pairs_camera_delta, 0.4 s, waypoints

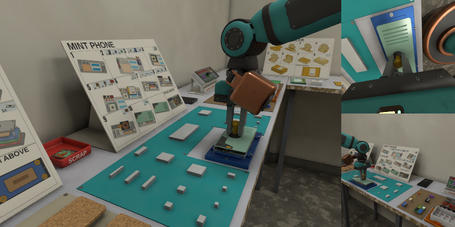R 167 41 607, -1 95 32, 89 15 -44, 18. Camera 275, 0 -95 -31

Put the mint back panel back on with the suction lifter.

position x=+1 y=+14 z=+5 grip=-9
